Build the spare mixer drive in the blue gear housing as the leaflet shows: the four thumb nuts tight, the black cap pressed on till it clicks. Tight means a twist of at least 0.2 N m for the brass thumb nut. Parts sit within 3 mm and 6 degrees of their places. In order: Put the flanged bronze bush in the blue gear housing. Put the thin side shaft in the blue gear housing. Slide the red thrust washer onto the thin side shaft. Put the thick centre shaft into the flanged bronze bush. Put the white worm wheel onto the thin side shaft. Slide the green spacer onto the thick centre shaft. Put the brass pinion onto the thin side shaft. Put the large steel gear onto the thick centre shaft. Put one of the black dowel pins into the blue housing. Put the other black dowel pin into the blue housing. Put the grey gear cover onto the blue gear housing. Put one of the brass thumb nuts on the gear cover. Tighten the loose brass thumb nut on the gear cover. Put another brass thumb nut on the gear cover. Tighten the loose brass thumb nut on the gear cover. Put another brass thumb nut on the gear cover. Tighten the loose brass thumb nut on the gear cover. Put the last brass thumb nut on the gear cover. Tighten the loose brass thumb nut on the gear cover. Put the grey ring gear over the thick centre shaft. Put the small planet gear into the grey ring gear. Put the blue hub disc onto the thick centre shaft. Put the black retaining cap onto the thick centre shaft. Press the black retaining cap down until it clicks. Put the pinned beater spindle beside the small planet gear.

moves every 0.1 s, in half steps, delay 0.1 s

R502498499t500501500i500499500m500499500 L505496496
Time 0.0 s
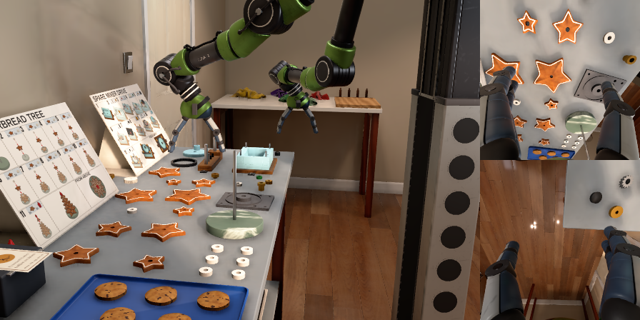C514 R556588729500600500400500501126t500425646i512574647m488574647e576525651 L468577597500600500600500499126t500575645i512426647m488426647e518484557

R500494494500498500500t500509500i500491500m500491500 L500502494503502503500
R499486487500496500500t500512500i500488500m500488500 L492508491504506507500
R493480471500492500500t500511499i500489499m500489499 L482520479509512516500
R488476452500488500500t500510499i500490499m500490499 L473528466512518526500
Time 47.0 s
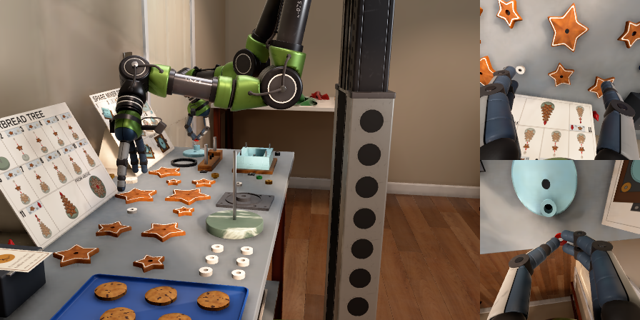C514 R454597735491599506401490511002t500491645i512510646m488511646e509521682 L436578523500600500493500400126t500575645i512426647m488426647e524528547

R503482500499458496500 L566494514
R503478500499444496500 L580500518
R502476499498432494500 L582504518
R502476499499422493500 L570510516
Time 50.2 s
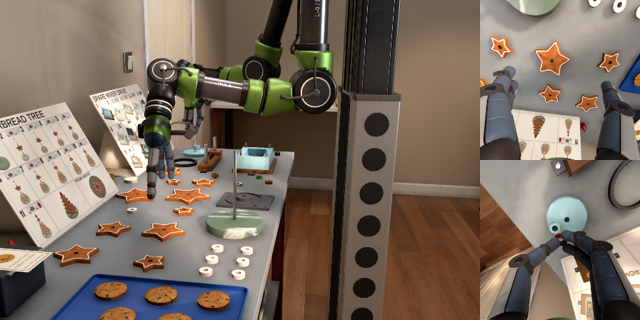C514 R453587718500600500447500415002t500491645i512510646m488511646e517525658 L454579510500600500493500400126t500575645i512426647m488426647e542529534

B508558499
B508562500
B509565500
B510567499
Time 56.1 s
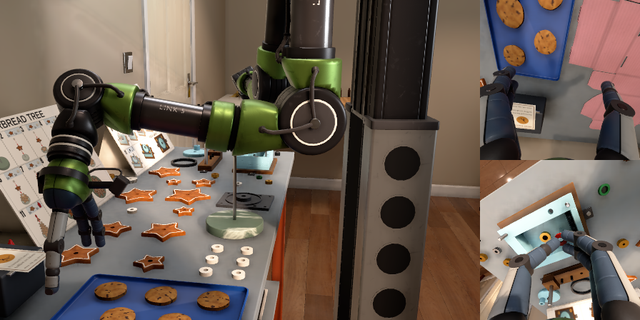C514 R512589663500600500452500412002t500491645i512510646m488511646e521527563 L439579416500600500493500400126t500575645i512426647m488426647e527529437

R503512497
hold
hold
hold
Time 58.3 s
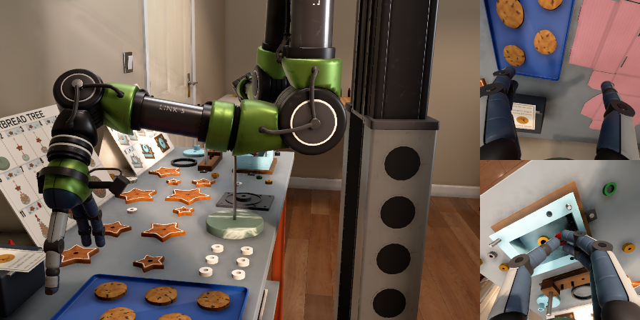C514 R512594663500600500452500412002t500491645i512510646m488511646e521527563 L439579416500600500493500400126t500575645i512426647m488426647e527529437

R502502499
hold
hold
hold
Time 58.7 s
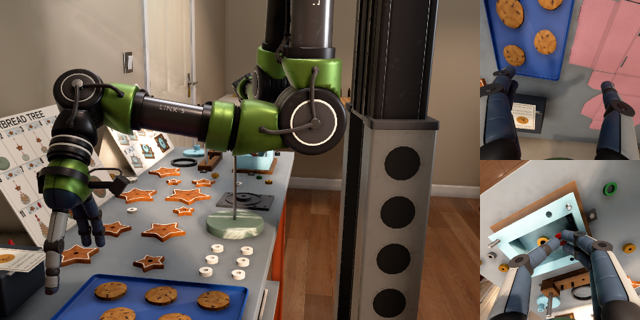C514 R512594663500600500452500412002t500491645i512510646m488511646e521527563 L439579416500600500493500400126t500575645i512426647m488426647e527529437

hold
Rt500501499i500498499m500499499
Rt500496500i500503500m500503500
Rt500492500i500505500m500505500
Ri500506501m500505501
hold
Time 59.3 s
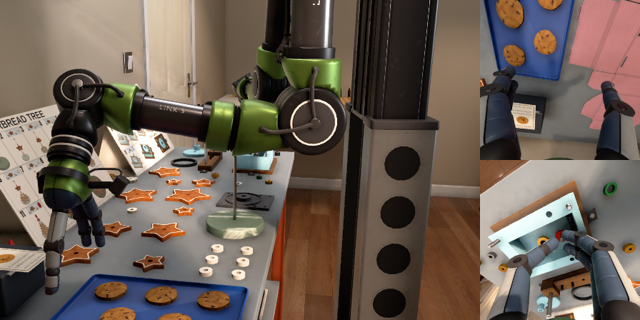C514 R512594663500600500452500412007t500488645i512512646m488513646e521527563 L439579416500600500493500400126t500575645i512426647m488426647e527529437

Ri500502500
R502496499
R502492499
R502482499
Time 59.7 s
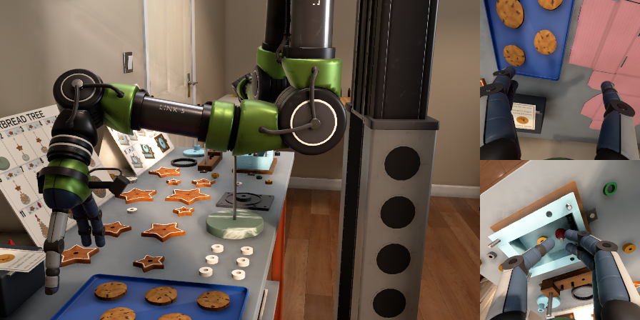C514 R512594663500600500452500412015t500483645i512516647m488515647e521527563 L439579416500600500493500400126t500575645i512426647m488426647e527529437

R502474499
R502470499
R503472497
R503478497
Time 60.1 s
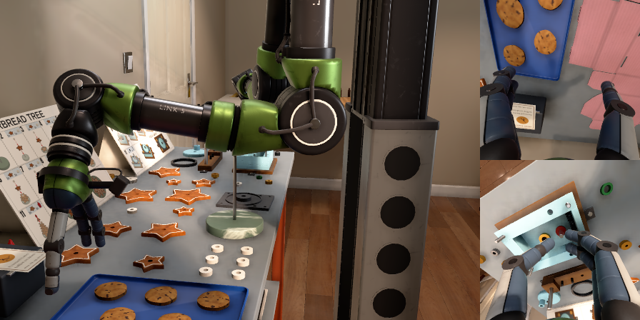C514 R512591663500600500452500412015t500483645i512516647m488515647e521527563 L439579416500600500493500400126t500575645i512426647m488426647e527529437

R503484497
hold
R502496499
hold
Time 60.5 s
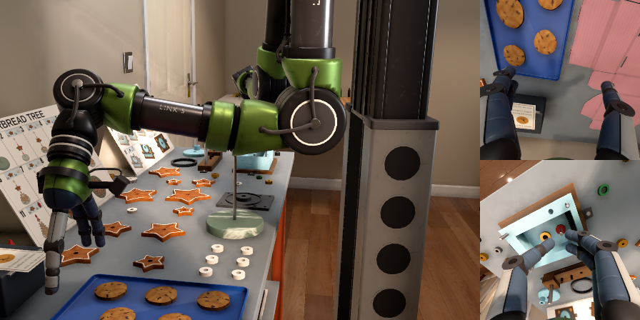C514 R512588663500600500452500412015t500483645i512516647m488515647e521528562 L439579416500600500493500400126t500575645i512426647m488426647e527529437

hold
R499488498t500494500i500505500m500506500
R490476498
R472464498t500496500
R449458497m500502500
R422458496
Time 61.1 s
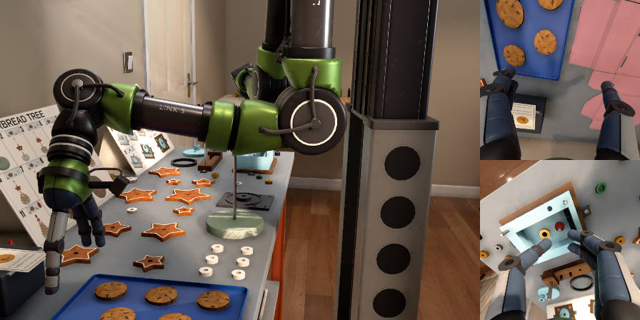C514 R510585662500600500452500412025t500478645i512520647m488521647e521527563 L440578416500600500493500400126t500575645i512426647m488426647e527529437

R400462495
R380468493
R370476494
R371484493498502501500
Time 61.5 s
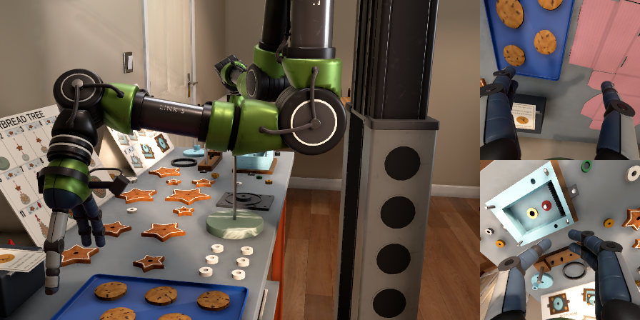C514 R496579662500600500452501412026t500478645i512521647m488521647e517527565 L440579416500600500493500400126t500575645i512426647m488426647e527529437

R380492493
R403504495
R427514495
R458520497
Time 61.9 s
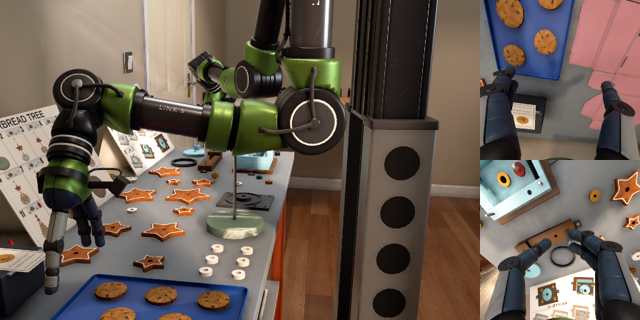C514 R476578661500600500451500413026t500478645i512521647m488521647e510525571 L439579416500600500493500400126t500575645i512426647m488426647e527529437

R479520497
R496518498
R500512497
hold
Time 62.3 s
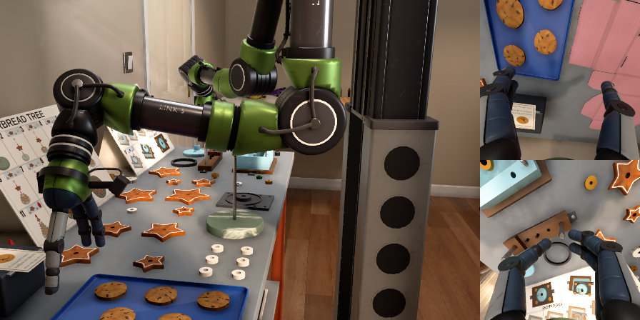C514 R470581661500600500451500413026t500478645i512521647m488521647e508524573 L439578416500600500493500400126t500575645i512426647m488426647e527529437

hold
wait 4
R503498497
hold
hold
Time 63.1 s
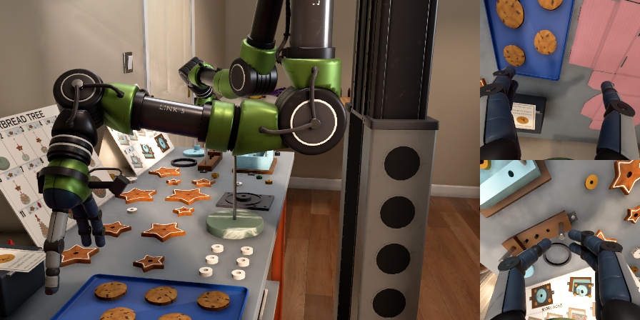C514 R470582661500600500451500413026t500478645i512521647m488521647e508524573 L439578416500600500493500400126t500575645i512426647m488426647e527529437

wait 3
R503506497
R503518497
R503536497
R502550499
R502556499
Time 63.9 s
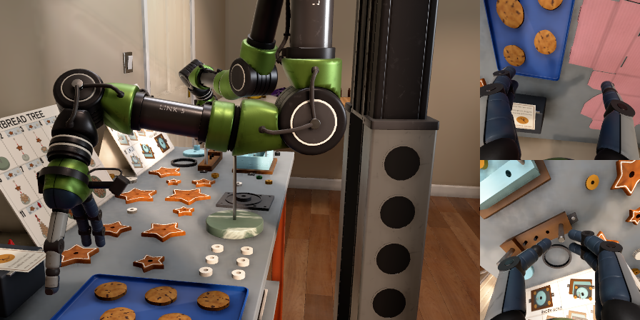C514 R470585661500600500451500413026t500478645i512521647m488521647e508524573 L440579416500600500493500400126t500575645i512426647m488426647e527529437

R502554499
R502542499
R502530499
R502518499
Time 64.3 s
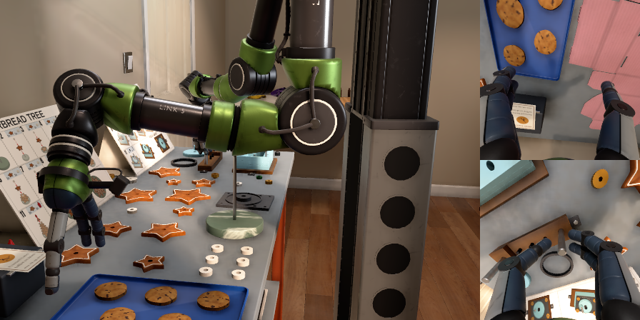C514 R470594661500600499451499413026t500478645i512521647m488521647e507524574 L439579416500600500493500400126t500575645i512426647m488426647e527529437

R502510499
hold
hold
hold
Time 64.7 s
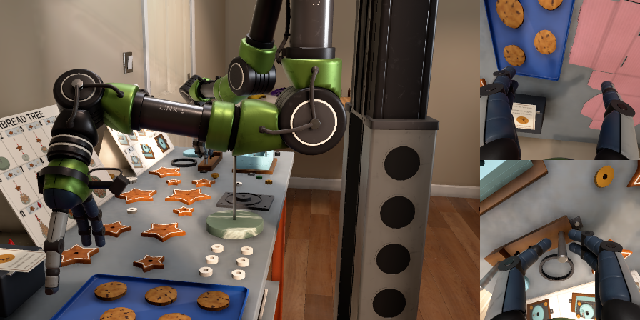C514 R470596661500600500451500413026t500478645i512521647m488521647e507523574 L439578416500600500493500400126t500575645i512426647m488426647e527529437

hold
Rt500504500i500495500m500495500
hold
Rt500504500i500495500m500495500
Rt500504500i500495500m500495500
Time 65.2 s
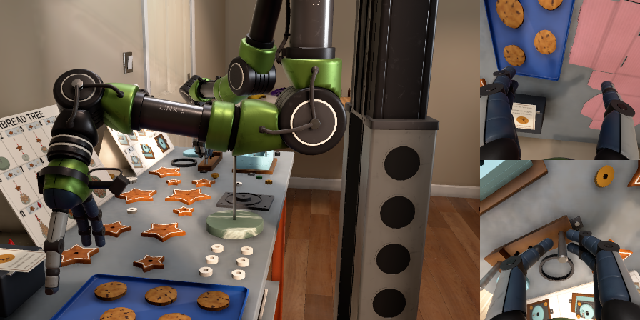C514 R470597661500600500451500413018t500481645i512517647m488517647e507523574 L439579416500600500493500400126t500575645i512426647m488426647e527529437

Rt500504500i500495500m500495500
Rt500504500i500495500m500495500
Rt500504500i500495500m500494500
Rt500504500i500495500m500494500
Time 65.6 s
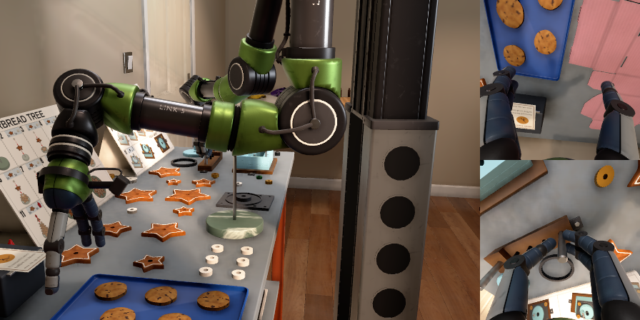C514 R470597661500600500451500413008t500486645i512512647m488512647e507523574 L439579416500600500493500400126t500575645i512426647m488426647e527529437

Rt500504500i500495500m500494500
Rt500504500i500495500m500495500
Rt500502499i500498499m500498499
Rt500505497i500497497m500496497
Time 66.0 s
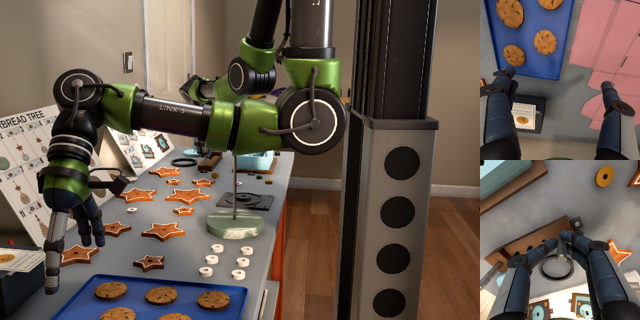C514 R470596661500600500451500413002t500489646i512508647m488508648e507523574 L439579416500600500493500400126t500575645i512426647m488426647e527529437

hold
R502496499t500506498i500495498m500494498
R502492499
R503486497
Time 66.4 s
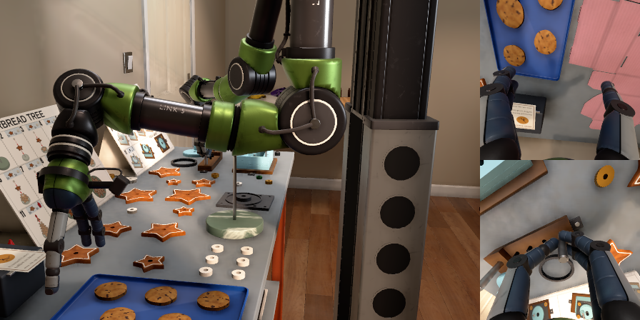C514 R470597661500600500451500413000t500490645i512507646m488507647e507523574 L439579416500600500493500400126t500575645i512426647m488426647e527529437

R503478497i500496499
R503472497
R502466499
R502464499
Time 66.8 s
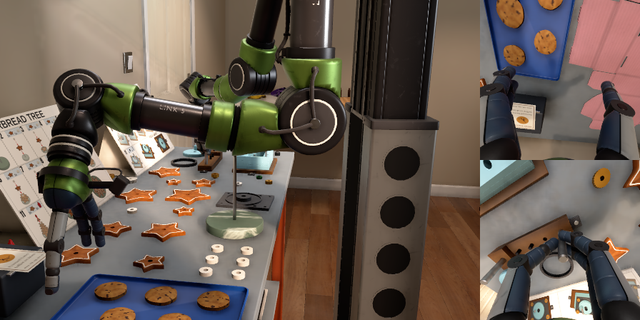C514 R470594661500600500451500413000t500490645i512506646m488507647e508524573 L439578416500600500493500400126t500575645i512426647m488426647e527529437

R502466499
R502474499
R502482499
hold
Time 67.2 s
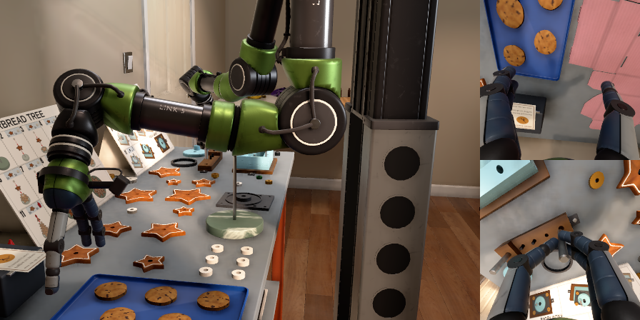C514 R470589661500600500451500413000t500490645i512506646m488507647e508524573 L440579416500600500493500400126t500575645i512426647m488426647e527529437

hold
hold
hold
R507486499
R516476500
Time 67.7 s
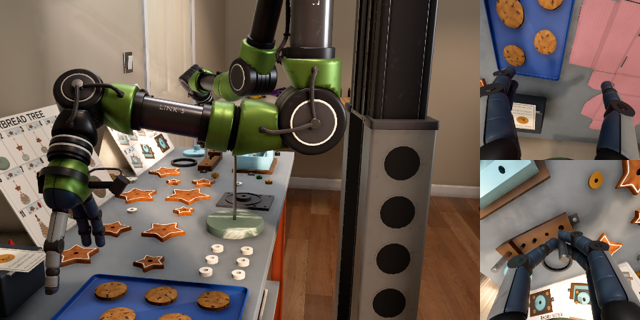C514 R470588661500600500451500413000t500490645i512506646m488507647e508524573 L439578416500600500493500400126t500575645i512426647m488426647e527529437

R536464505
R559460512
R588460521498500501500
R613466529497500503500
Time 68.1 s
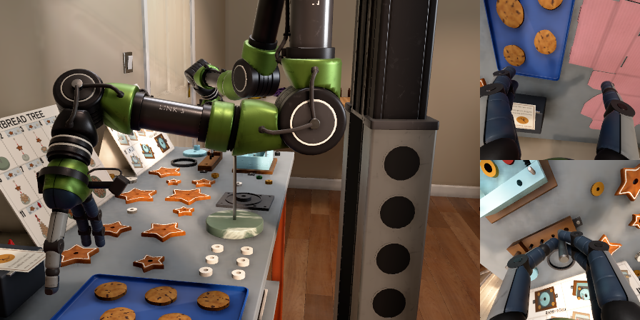C514 R476583662500600500451500413000t500490645i512506646m488507647e510524572 L439579416500600500493500400126t500575645i512426647m488426647e527529437

R632476533496500501500
R644488534496500501500
R641500534496500501500
R628514531
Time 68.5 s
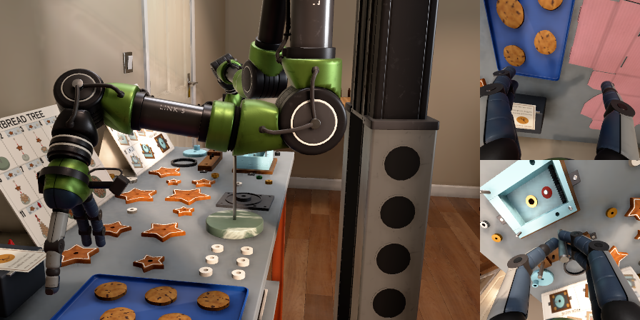C514 R494580667499600497451497413000t500490645i512506646m488507647e515525572 L440578416500600500493500400126t500575645i512426647m488426647e527529437

R600528524
R571538515500500500500
R541538507
R520532501
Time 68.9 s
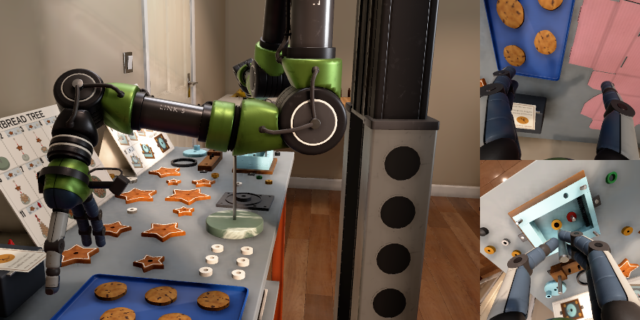C514 R512584672498600496451495413000t500490645i512506646m488507647e519525574 L440578416500600500493500400126t500575645i512426647m488426647e527529437

R507522499
R504512499
hold
hold
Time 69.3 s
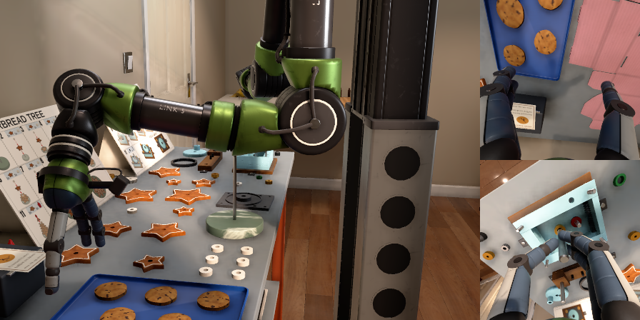C514 R514588672498600496451495413000t500490645i512506646m488507647e520525574 L439579416500600500493500400126t500575645i512426647m488426647e527529437

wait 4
R502502499
R502504499498500501500
R502506499
R503506497
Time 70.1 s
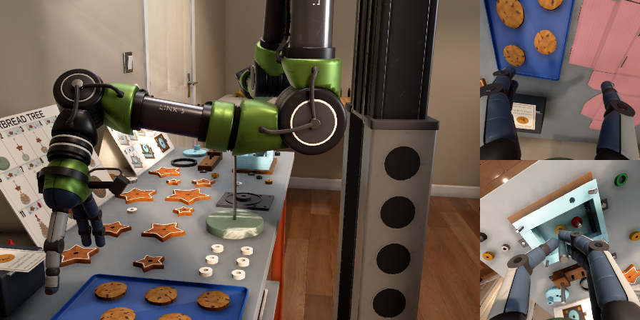C514 R514589672498600496451495413000t500490645i512506646m488507647e520525574 L439579416500600500493500400126t500575645i512426647m488426647e527529437

R503504497
R503504497
hold
hold
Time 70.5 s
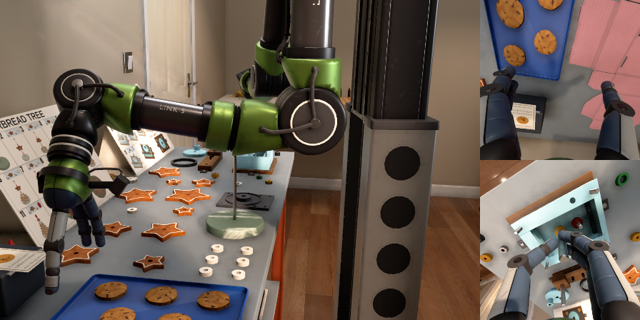C514 R514590672498600495451495413000t500490645i512506646m488507647e520525575 L439578416500600500493500400126t500575645i512426647m488426647e527529437

R502500499
hold
R502498499
hold
hold
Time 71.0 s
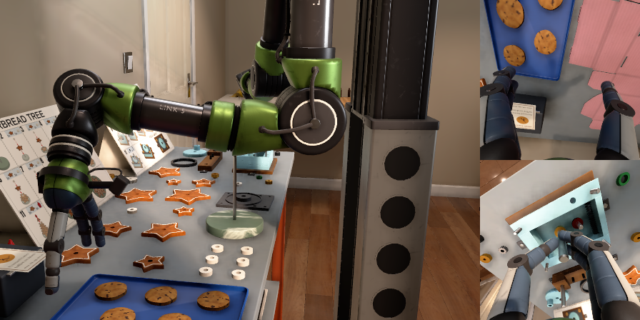C514 R514591672498600495451495413000t500490645i512506646m488507647e520525575 L439578416500600500493500400126t500575645i512426647m488426647e527529437

R502502499
R502506499
R502512499
R503516497
R503518497
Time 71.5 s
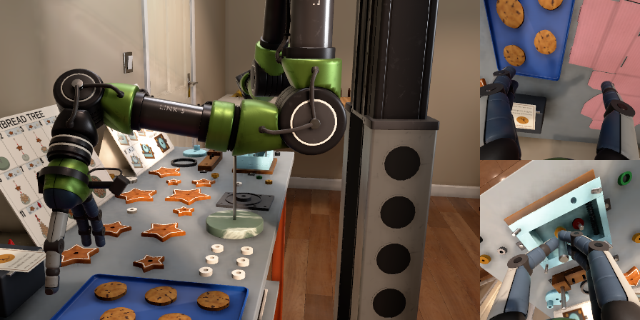C514 R514592672498600495451495413000t500490645i512506646m488507647e520525575 L439578416500600500493500400126t500575645i512426647m488426647e527529437

R503516497
R502512499
R502508499
hold
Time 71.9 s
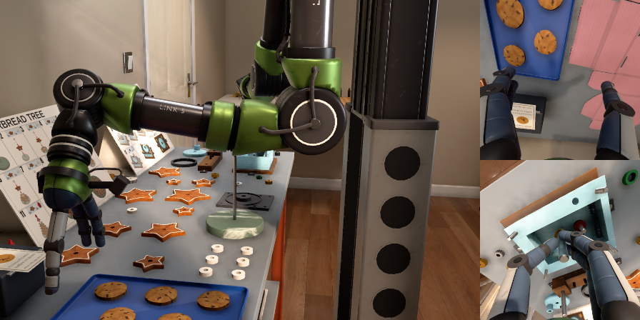C514 R514595672498600495451495413000t500490645i512506646m488507647e520524575 L439578416500600500493500400126t500575645i512426647m488426647e527529437

hold
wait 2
Rt500504498i500498499m500496498
Rt500499500i500504500m500502499
Rt500493500i500510500m500509499
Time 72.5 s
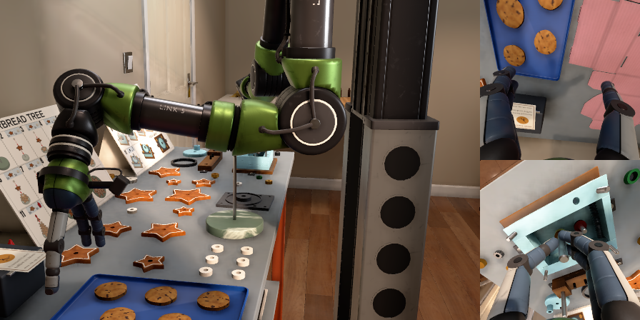C514 R514596672498600495451495413000t500490645i512506646m488507647e520524575 L439578416500600500493500400126t500575645i512426647m488426647e527529437

Rt500491501i500511501m500510500
Ri500510501m500510500
Rt500496500i500505500m500505500
Ri500502500
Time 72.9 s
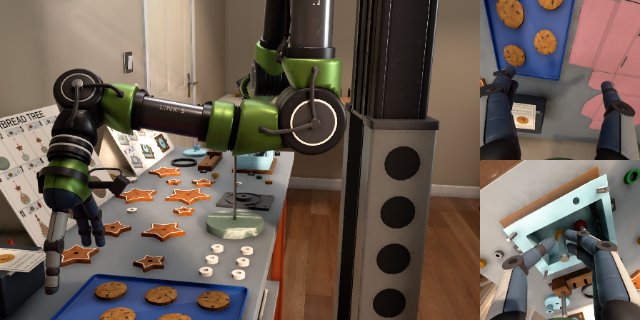C514 R514595672498600495451495413015t500483646i512515647m488515647e520524575 L439578416500600500493500400126t500575645i512426647m488426647e527529437

hold
R502496499
R502492499
R502482499
R502470496
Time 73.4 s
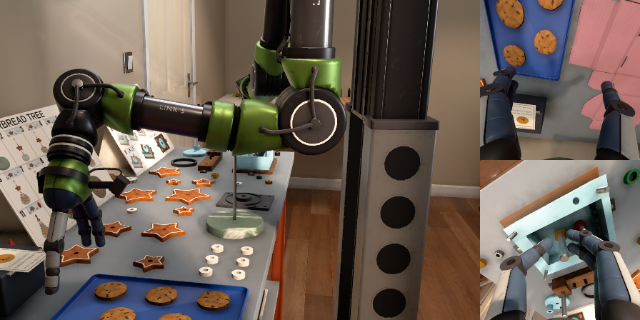C514 R514595672498600495451495413020t500481645i512518647m488518646e520524575 L439579416500600500493500400126t500575645i512426647m488426647e527529437

R502456496
R502444496
R502440499
R502444499
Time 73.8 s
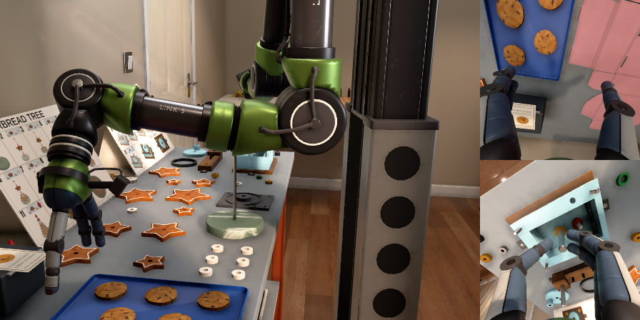C514 R514589672498600495451495413021t500481645i512518647m488518646e520525574 L439578416500600500493500400126t500575645i512426647m488426647e527529437

R502458499
R502472499
R503484497
hold
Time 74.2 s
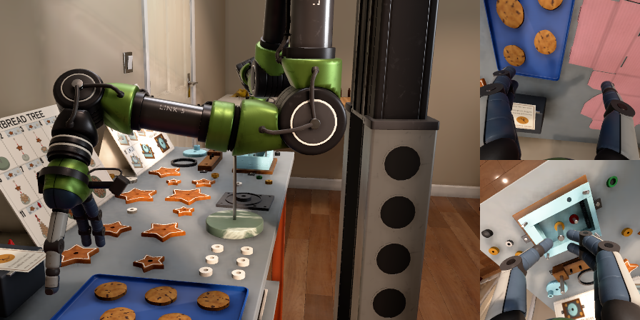C514 R514582672498600495451495413021t500481645i512518647m488518646e520525574 L439579416500600500493500400126t500575645i512426647m488426647e527529437

hold
hold
R495490494t500495500i500504500m500504500
R482480489t500487500i500513500m500513500
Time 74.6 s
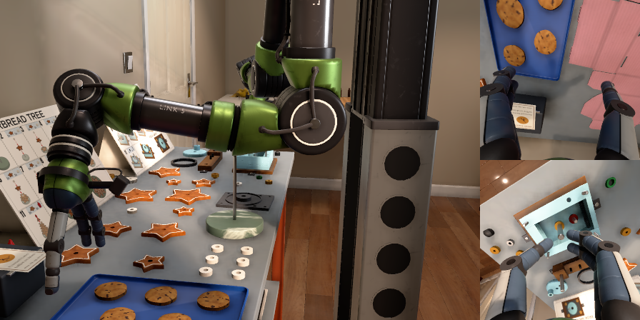C514 R514581672498600495451495413021t500480645i512518647m488518646e520525574 L439579416500600500493500400126t500575645i512426647m488426647e527529437

R460476479i500512500m500512500
R437474467
R411478453502500499500
R391482442
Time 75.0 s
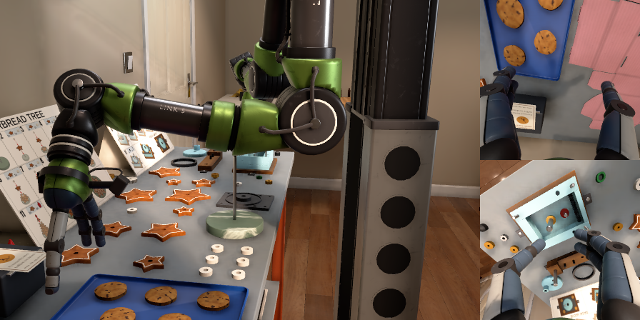C514 R507578669498600495451495413045t500468645i512530647m488530646e519525572 L440578416500600500493500400126t500575645i512426647m488426647e527529437

R373488433
R365492427501500502500
R358496425503500500500
R356500424
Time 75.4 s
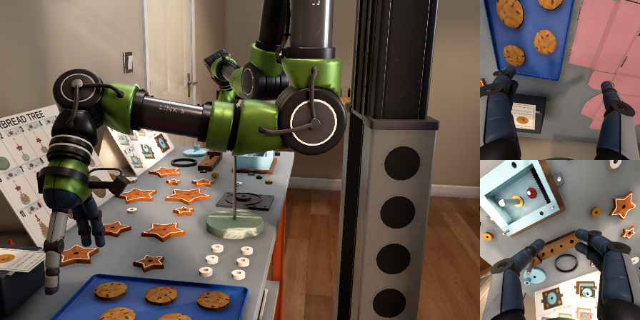C514 R486576658499600497451496413046t500468645i512531647m488531646e515526567 L439579416500600500493500400126t500575645i512426647m488426647e527529437

R356504424
R358508425
R358512425500498500500
R358514425503498500500
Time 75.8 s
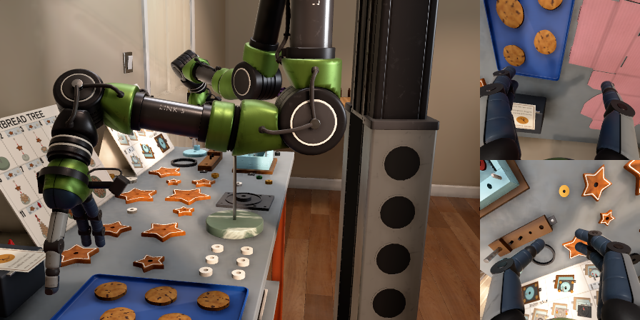C514 R462577646499600498451498413046t500468645i512531647m488531646e510526565 L439579416500600500493500400126t500575645i512426647m488426647e527529437

R356518424
R356522424
R359528424500500500500
R362532427
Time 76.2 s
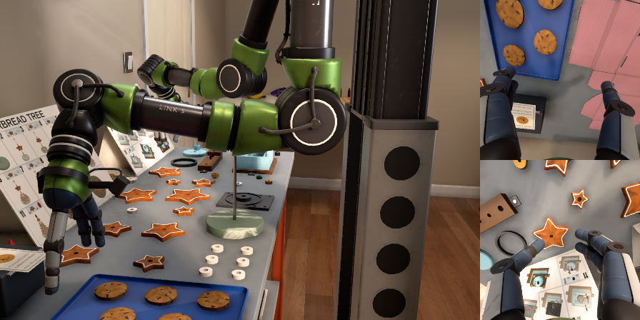C514 R439580634500600499452499412046t500468645i512531647m488531646e501524566 L439579416500600500493500400126t500575645i512426647m488426647e527529437

R371540432
R386546440501500502500
R414552453
R443552468501500502500
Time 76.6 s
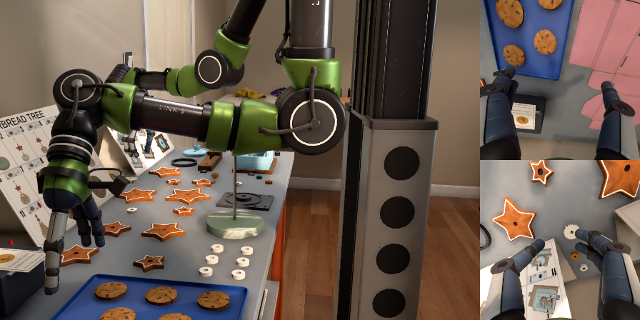C514 R418588624500600500452500412046t500468645i512531647m488531646e487519568 L439579416500600500493500400126t500575645i512426647m488426647e527529437

R470546481
R489536491
R499524496
R500514500
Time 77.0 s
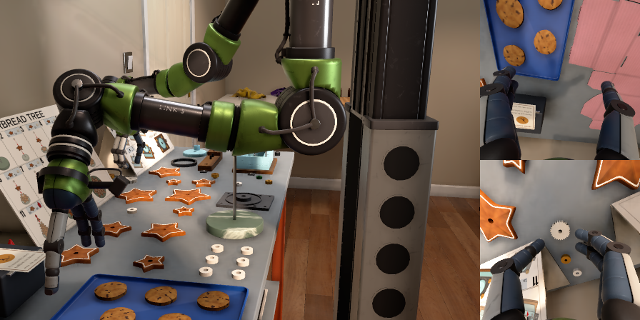C514 R413595621500600500452500412046t500468645i512531647m488531646e479515569 L439579416500600500493500400126t500575645i512426647m488426647e527529437

R502506499
hold
hold
hold
hold
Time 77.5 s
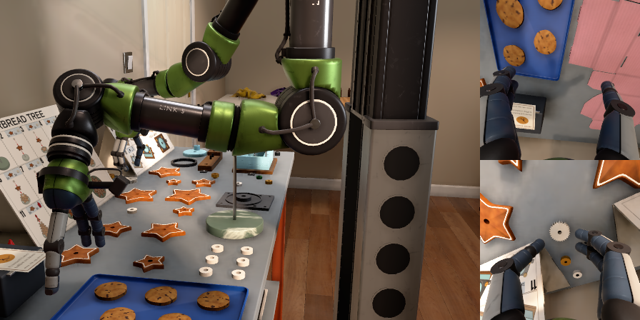C514 R412597621500600500452500412046t500468645i512531647m488531646e478514569 L439579416500600500493500400126t500575645i512426647m488426647e527529437

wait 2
R503506500
R503516500
R501530502
R501536502
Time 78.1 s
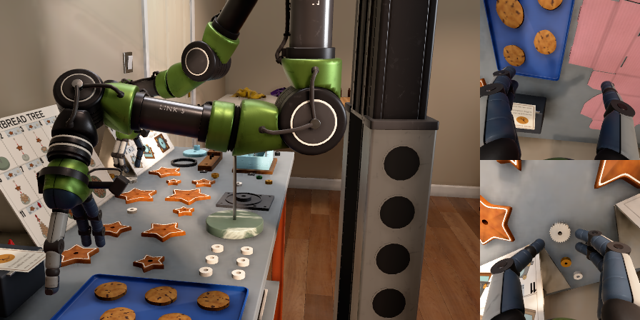C514 R413598621500600500452500412046t500468645i512531647m488531646e478514570 L440579416500600500493500400126t500575645i512426647m488426647e527529437

R502534499
R502526499
R503518497
hold
